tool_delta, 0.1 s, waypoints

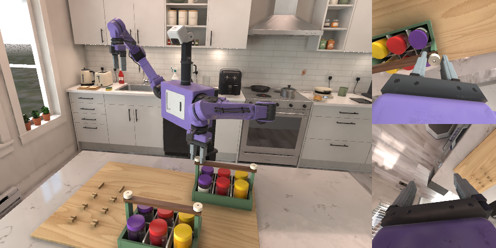R -369 162 1275, 0 100 0, 61 0 -79, 94. L 61 471 818, 0 100 0, -80 0 60, 36. Base. Camera 1564, 1 36 93, 100 -2 0

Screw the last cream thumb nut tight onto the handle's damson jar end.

R500500500 L500500499500500435500 B500500500
